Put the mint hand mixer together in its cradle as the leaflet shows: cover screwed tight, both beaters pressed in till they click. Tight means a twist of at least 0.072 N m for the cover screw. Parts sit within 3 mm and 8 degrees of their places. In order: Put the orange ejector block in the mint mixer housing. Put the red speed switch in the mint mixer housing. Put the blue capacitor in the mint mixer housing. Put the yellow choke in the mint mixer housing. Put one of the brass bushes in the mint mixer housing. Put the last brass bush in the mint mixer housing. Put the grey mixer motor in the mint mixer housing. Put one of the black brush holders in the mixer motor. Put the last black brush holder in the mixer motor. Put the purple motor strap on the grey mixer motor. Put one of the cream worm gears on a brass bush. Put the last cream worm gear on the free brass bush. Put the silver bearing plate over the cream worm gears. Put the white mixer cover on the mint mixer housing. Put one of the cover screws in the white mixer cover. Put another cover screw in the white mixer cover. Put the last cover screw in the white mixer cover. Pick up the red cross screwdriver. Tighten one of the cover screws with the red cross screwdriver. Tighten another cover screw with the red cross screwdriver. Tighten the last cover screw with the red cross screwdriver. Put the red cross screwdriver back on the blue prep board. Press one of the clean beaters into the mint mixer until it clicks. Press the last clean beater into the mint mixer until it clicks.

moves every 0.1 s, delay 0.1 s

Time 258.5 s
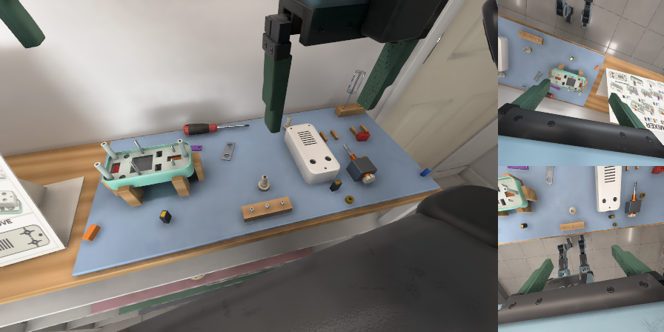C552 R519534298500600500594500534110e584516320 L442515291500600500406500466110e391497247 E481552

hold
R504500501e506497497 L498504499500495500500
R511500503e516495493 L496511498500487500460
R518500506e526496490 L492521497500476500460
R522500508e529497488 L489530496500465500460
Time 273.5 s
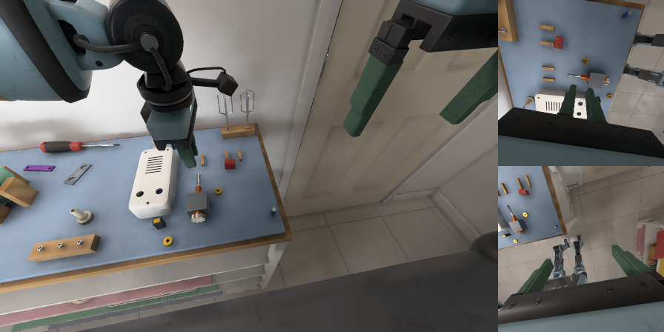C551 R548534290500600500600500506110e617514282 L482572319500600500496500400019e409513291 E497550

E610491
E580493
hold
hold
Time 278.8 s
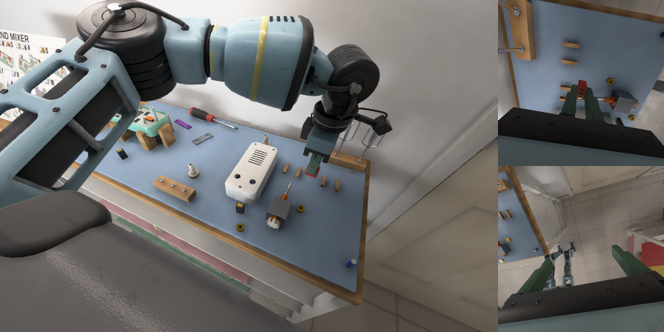C548 R610535266500600500591501459110e631516200 L532582331501600501458501409015e451521327 E525548

L440479525499480501500
L440481526500479501500
L439482527500479501500
L439483527500480501500e448495491
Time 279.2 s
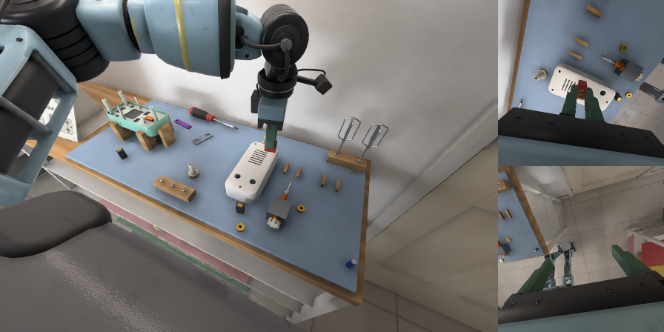C548 R610535266500600500591501459110e631516200 L506573342501600501487501401015e426517327 E525548

L439484527500479501500e451498489
L439485526500479500500e454500487
L439487527500480500500e457501485
L439487527500480501500
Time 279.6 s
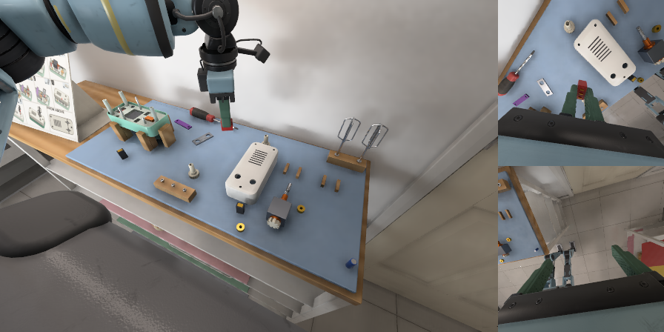C548 R610535266500600500591500459110e631516200 L479567353501600501518500402015e406517321 E525548

L439488527500479501500
L439489527500479501500
L438490528500479501500
L438490528500479501500
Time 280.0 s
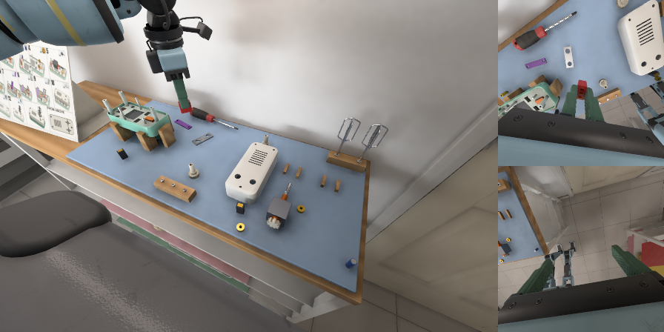C548 R610535266500600500591500459110e631516200 L452562365501600500548500412015e393521315 E525548

L438491528500479500500e483502488
L438493527501479501500
L438494527501479501500
L438497528500479501500
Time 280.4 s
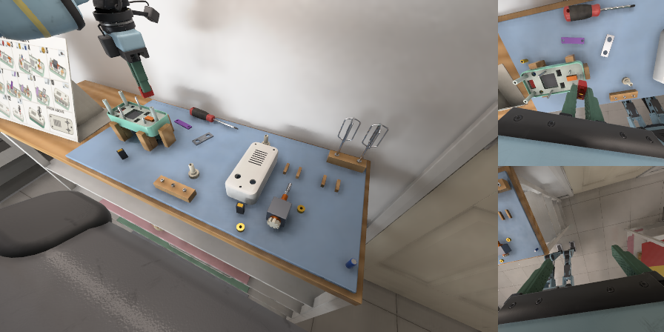C548 R610535266500600500591500459110e631516200 L425558376501600500573499432015e387522311 E525548

L443501526500481501500
L452504522501484501500
L464509517501488501500
L475513512501492501500
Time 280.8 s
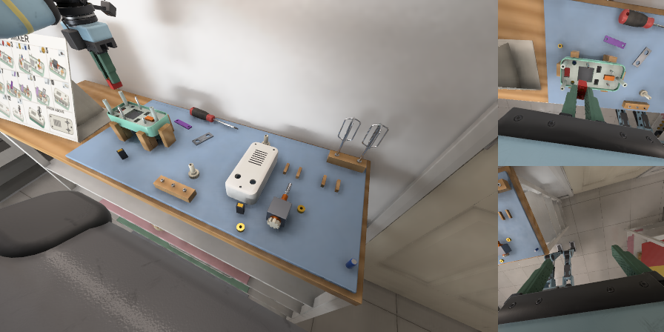C548 R610535266500600500591500459110e631516200 L402559386501600500589499454015e388524313 E525548

L487516507501496501500
L496515503
L500510501
hold
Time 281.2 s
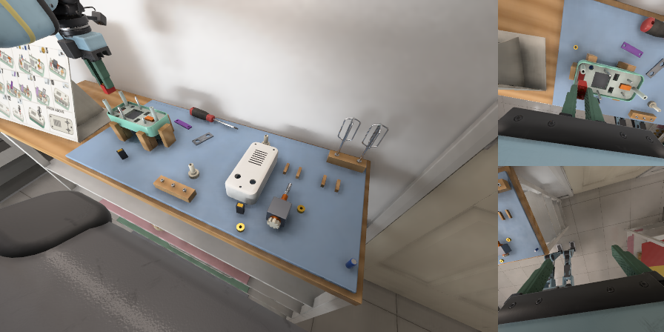C548 R610535266500600500591500459110e631516200 L397565388500600501591500459015e388526313 E525548

hold
hold
L501504499
L501509499
L501514499e497502499
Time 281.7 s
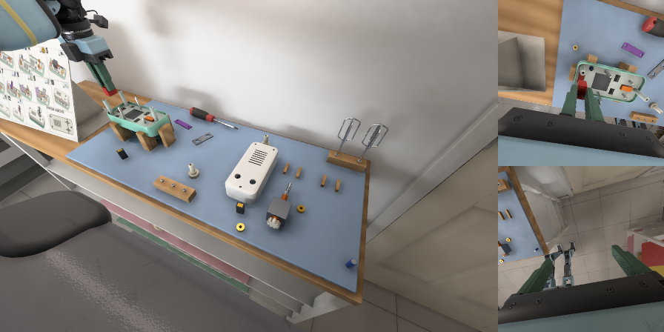C548 R610535266500600500591500459110e631516200 L397567388500600501591500459015e387527313 E525548

L500516499
L500517500
L500517500
L500514500
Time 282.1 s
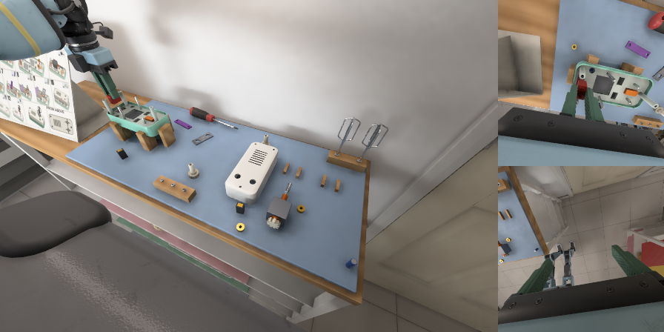C548 R610535266500600500591500459110e631516200 L397574388500600501591500459015e386529312 E525548

L500511500
hold
L500502499
hold
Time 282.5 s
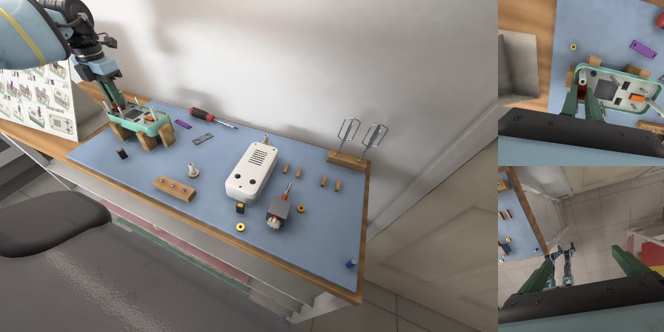C548 R610535266500600500591500459110e631516200 L397578388500600501591500459015e385530312 E525548

hold
L500500501
L499501502
L499503502
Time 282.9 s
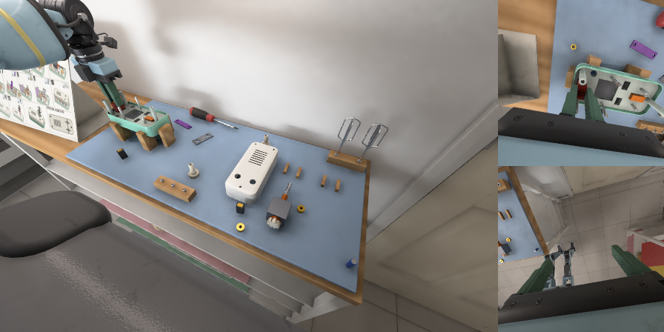C548 R610535266500600500591500459110e631516200 L397578388500600501591500459015e385530312 E525548

L500504501
L500505500
L500505500
L500506500
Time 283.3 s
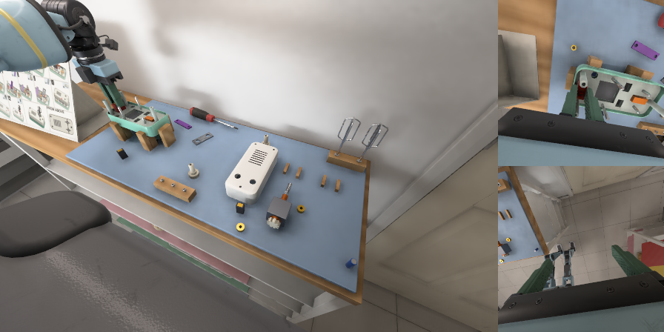C548 R610535266500600500591500459110e631516200 L397580389500600501591500459015e385530312 E525548

hold
L500501500
hold
hold
L500500500500499500514
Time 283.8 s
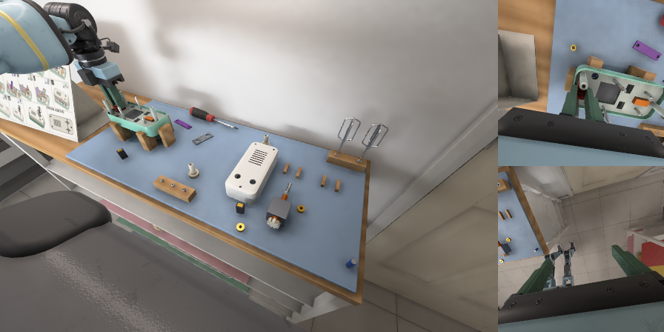C548 R610535266500600500591500459110e631516200 L397581389500600501591500459015e385531312 E525548

L500500500500499500506
hold
hold
L500497500
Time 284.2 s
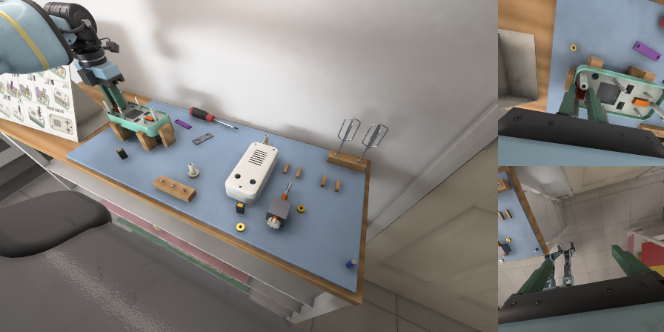C548 R610535266500600500591500459110e631516200 L397581389500600501591500459021e385531312 E525548

L500491500
L502483499500501500500
L505475497500503500500
L512471492500507500500
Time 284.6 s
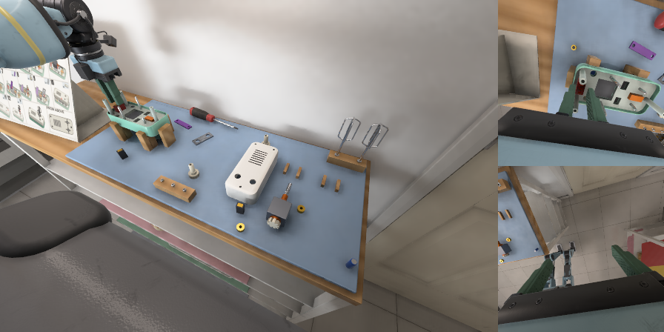C548 R610535266500600500591500459110e631516200 L398574388501600501591500458021e385529312 E525548

L521472486499512500500
L531476478499519500505
L542480470500525500500e491493491
L549485465500529500500e492494491
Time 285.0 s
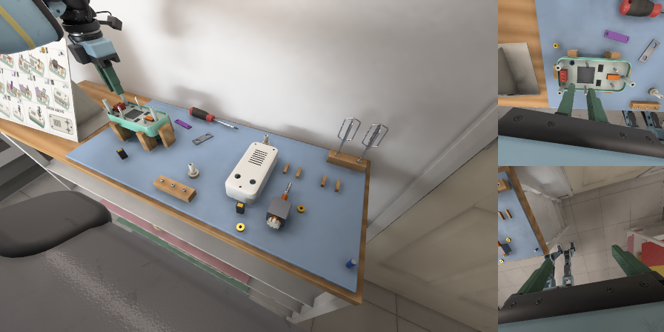C548 R610535266500600500591500459110e631516200 L411563379500600501576500435026e383526309 E525548

L554490462499532500500e497496496
L556494460499533500500e500497499
L556497460499533499500e504495502
L556500459499533499500e508494505
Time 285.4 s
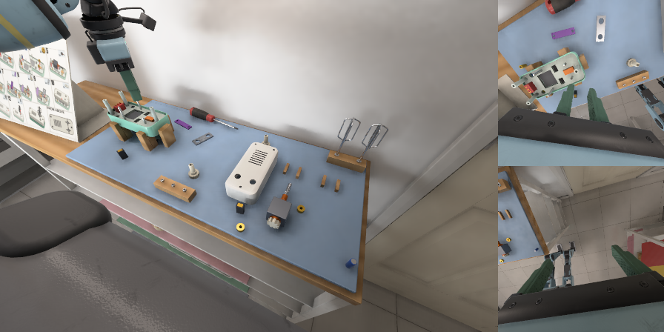C548 R610535266500600500591500459110e631516200 L434560363500600501537501407026e382524308 E525548

L557502459499533500500e513493509
L557503460499533500500e518491512
L557505460499534499500e522488513
L556507459498534499500e527488515
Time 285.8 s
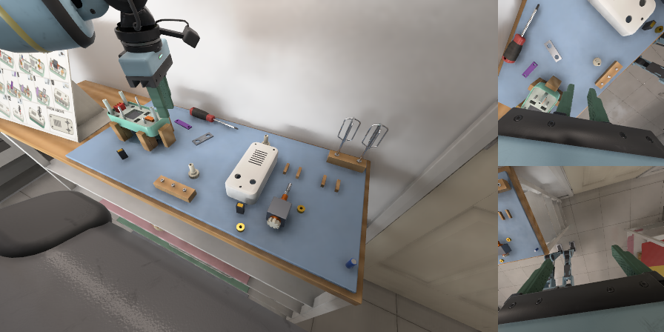C548 R610535266500600500591500459110e631516200 L458561345499600501488501401026e390520313 E525548

L556507459499533499500e534488517
L557509460499533499500e539489518
L557510460499533499500e545490518
L556510460499533500500e549491517
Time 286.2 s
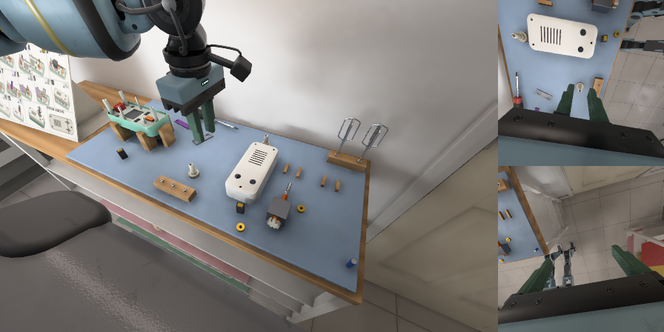C548 R610535266500600500591500459110e631516200 L482564328500600501442501419026e406514320 E525548

L556511460499533500500e554493515
L556513460499533499500e558495512
L556514460499533499500e561499509
L556515461499533499500e563502505
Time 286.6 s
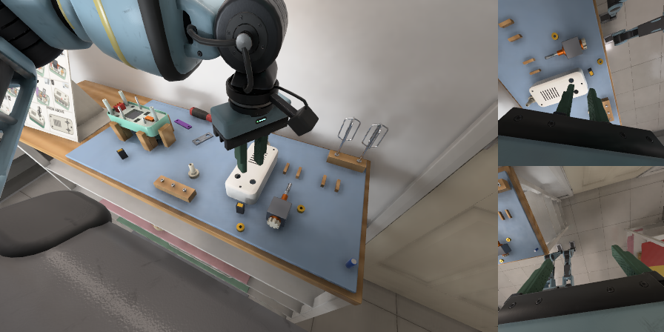C548 R610535266500600500591500459110e631516200 L506569311499600501410500456026e431512326 E525548

L555517461499532499500e565506500
L556517461499532499500e564509496
L555519461499532499500e564511491
L552521463500531499500
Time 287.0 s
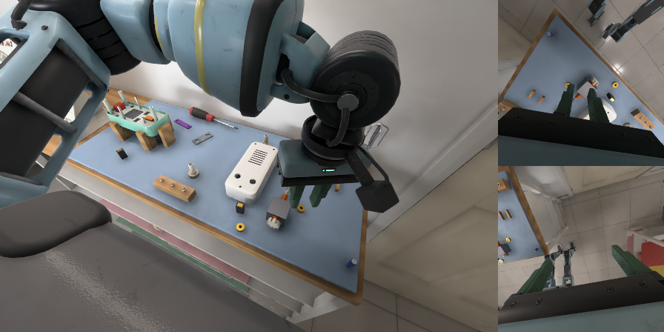C548 R610535266500600500591500459110e631516200 L530577295499600500400499503026e459515324 E525548

L548523466500528499500
L540524472499523499500
L530524479500517499500
L518523487500511499500
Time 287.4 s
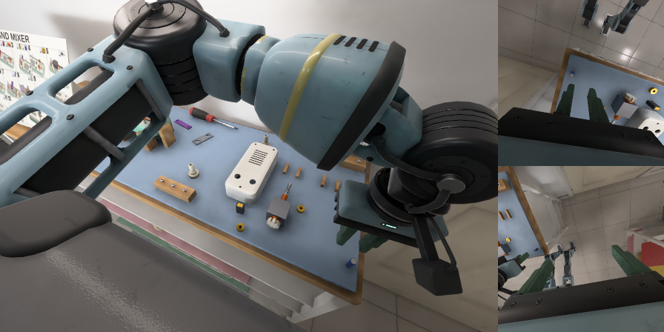C548 R610535266500600500591500459110e631516200 L547587283499600500407499537026e479523318 E525548

L508520494
L502513499
L500506500
hold
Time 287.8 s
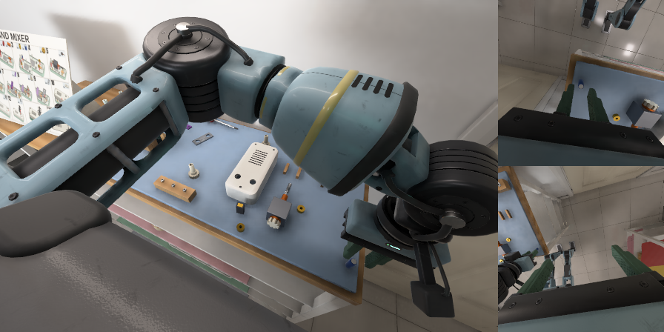C548 R610535266500600500591500459110e631516200 L549593281500600500409500541026e482527317 E525548

hold
L500506500500501500500
L500513499
L500515499
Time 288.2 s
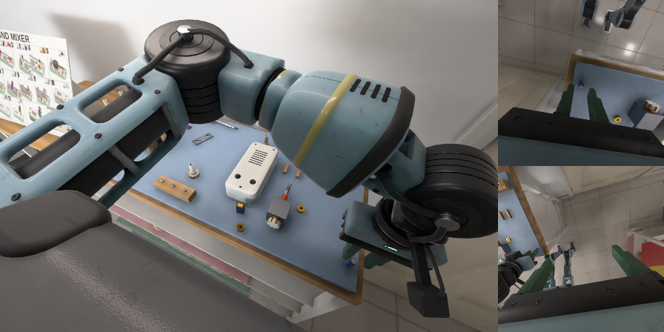C548 R610535266500600500591500459110e631516200 L549595281500600500409500542026e482528317 E525548

L500512499
L500506499
L500502500
hold
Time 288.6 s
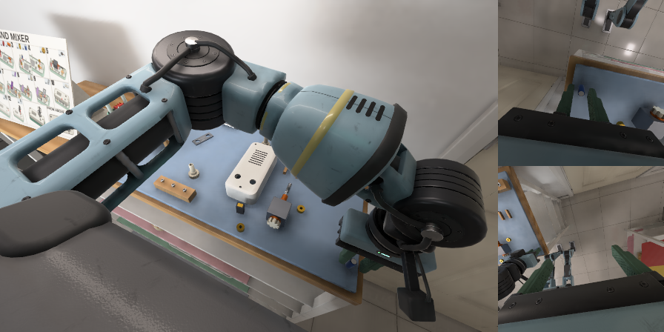C548 R610535266500600500591500459110e631516200 L549599281500600500409500542026e483530317 E525548

L500500500500500500483
hold
hold
hold
L500500500500500500497
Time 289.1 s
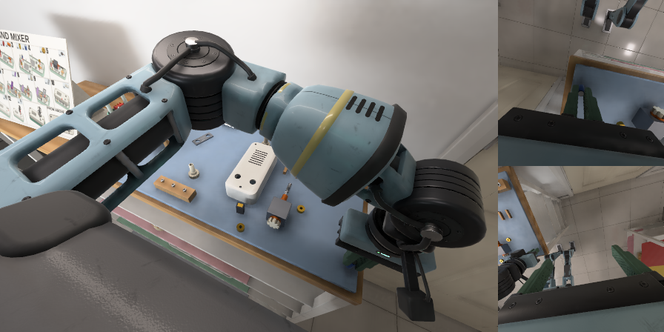C548 R610535266500600500591500459110e631516200 L549599281500600500409500542011e483530317 E525548

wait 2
L499494501
L497487503500499500500
L490481509501496500500e487484505
L480478516501492500500
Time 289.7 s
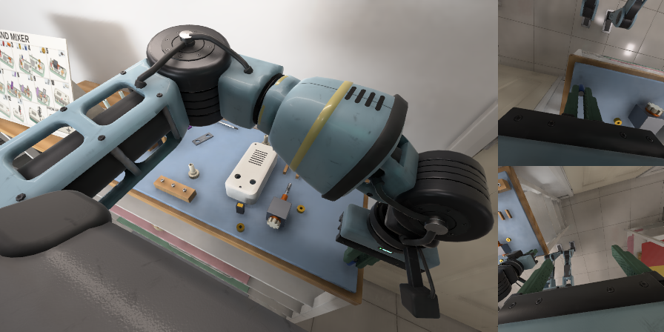C548 R610535266500600500591500459110e631516200 L547594282500600501408500539011e480526318 E525548

L467476526500488500500
L457475534499485500500
L452477537499483500500
L451479538500482500500e439487513
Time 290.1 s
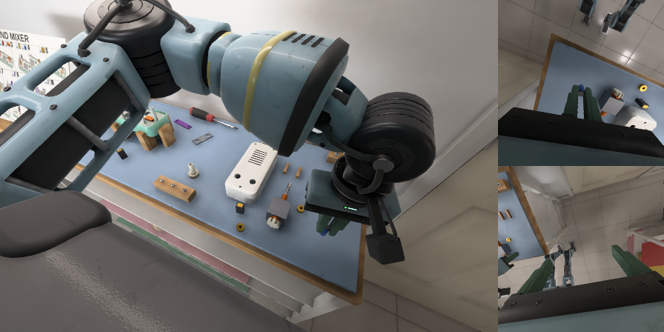C548 R610535266500600500591500459110e631516200 L530583296501600500402501519011e459520325 E525548

L450481539500481501500e439489508
L450482540500481501500e438493504
L449485540500481501500e439497500
L449484540500482501500e441500496
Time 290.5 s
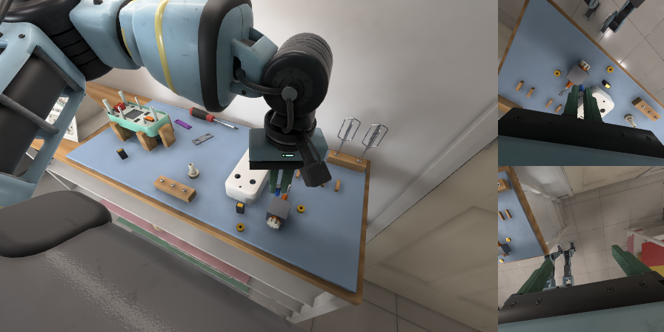C548 R610535266500600500591501459110e631516200 L508575313501600501400501491011e432517327 E525548

L449485540500482501500e444501492
L449487541500481501500e447503489
L450487541500481500500e453505487
L449489541500481500500e455507485
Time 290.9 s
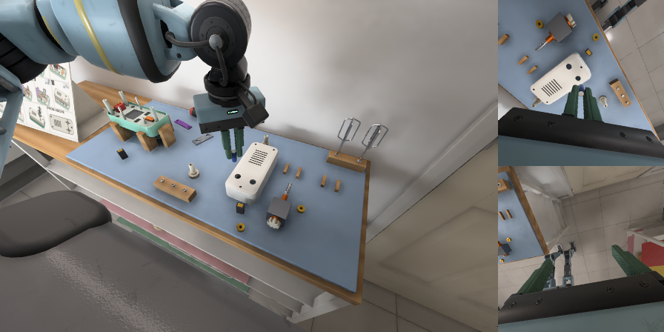C548 R610535266500600500591501459110e631516200 L486569330501600500407501464011e409519323 E525548

L449489541500481501500
L449489541500481501500
L449490541501481501500
L448491542501481501500e477506487
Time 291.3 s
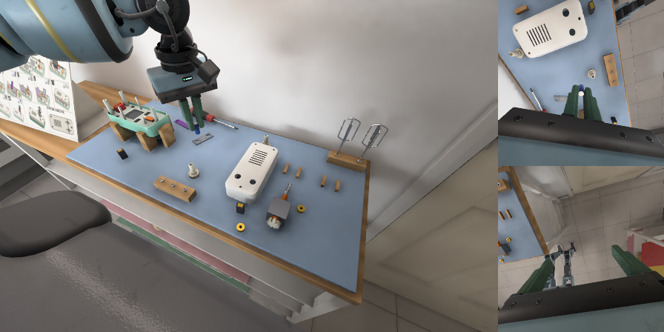C548 R610535266500600500591500459110e631516200 L463565348501600500421501439011e393523316 E525548

L448492542500482500500e481504488
L448493542500481500500
L448494542501481501500
L449496542501481501500
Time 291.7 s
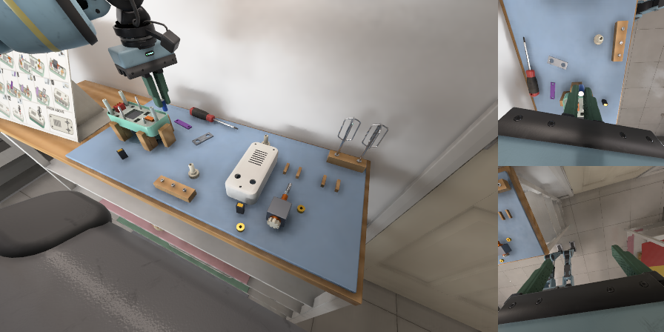C548 R610535266500600500591500459110e631516200 L441561365501600500442501419011e387525312 E525548

L449498542501481501500
L448500542501481501500e505498504
L449503541501482501500e509497506
L453506538501483501500e514498510
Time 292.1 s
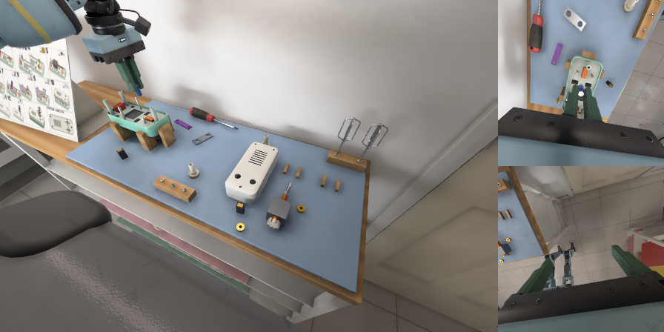C548 R610535266500600500591500459110e631516200 L418561383502600500467501406011e388525313 E525548

L462512531500486501500
L472516524501490501500
L483522516501494501500
L493525508501497501500
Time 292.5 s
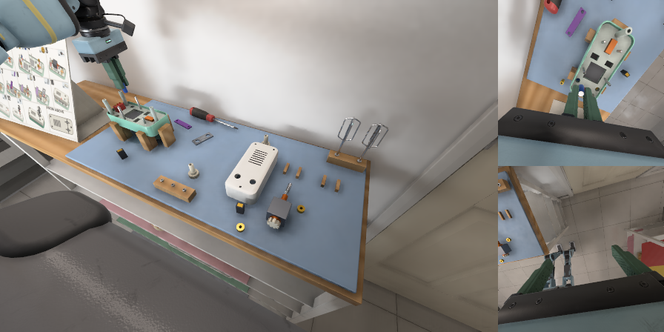C548 R610535266500600500591500459110e631516200 L405568393501600500483500402011e394527317 E525548

L498523503
L499517501
L501509501
L501503500
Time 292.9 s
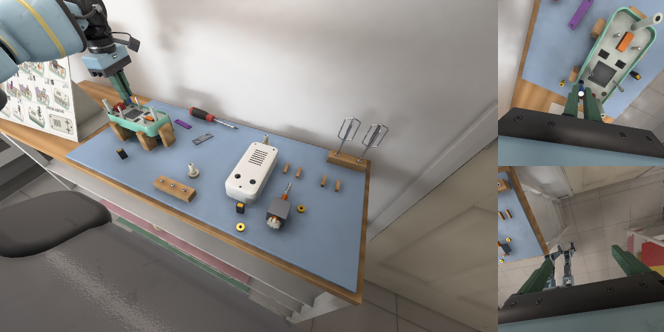C548 R610535266500600500591500459110e631516200 L404576394501600500484501401011e393530317 E525548

hold
L500500500
hold
L501502500
L501504500
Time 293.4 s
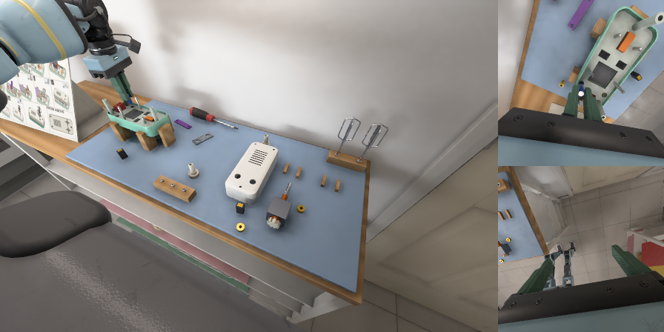C548 R610535266500600500591500459110e631516200 L404576393501600501484501401011e392530317 E525548

L501505500
L500505500
L500505500
L500504500
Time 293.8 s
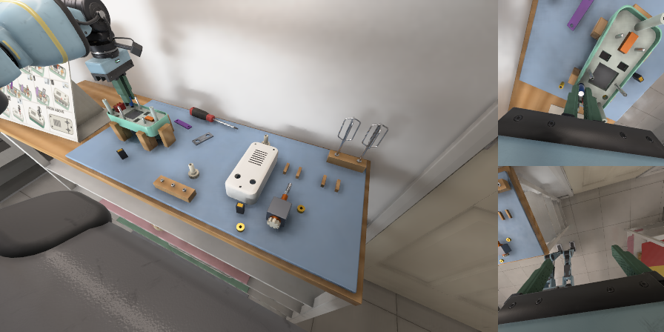C548 R610535266500600500591500459110e631516200 L404578394501600501484501401011e392531317 E525548

L500504500
L500505500
L500505500
L500504500
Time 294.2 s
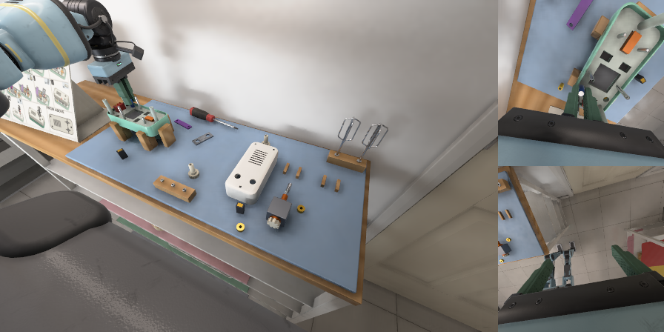C548 R610535266500600500591500459110e631516200 L405580394501600501483501401011e392532317 E525548

hold
hold
hold
L500500500500500500506
hold
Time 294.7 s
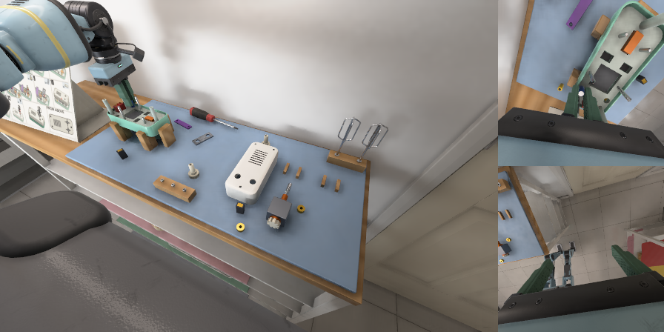C548 R610535266500600500591500459110e631516200 L405581394501600501484501401013e392532317 E525548

hold
hold
L500498500
L500493500
L501486500500503500500
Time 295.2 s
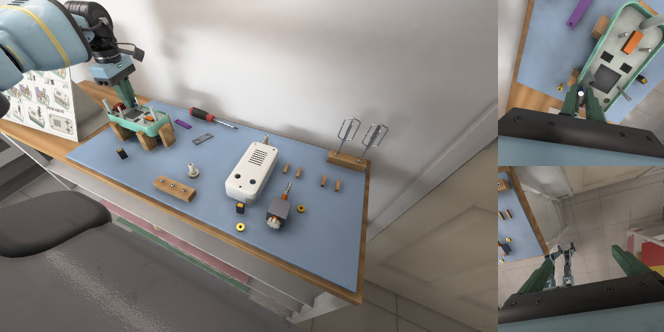C548 R610535266500600500591500459110e631516200 L405580393501600501484501401017e392531317 E525548

L503479499500508500500
L504476498500515500500
L505477498499520501500
L505481498499519501500
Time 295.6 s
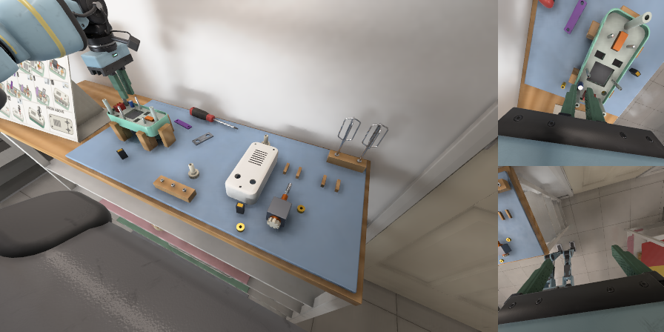C548 R610535266500600500591500459110e631516200 L406571393501600501468501405017e393528318 E525548

L504487499500514500500
L502492499500508500500
hold
L500500500500501500500
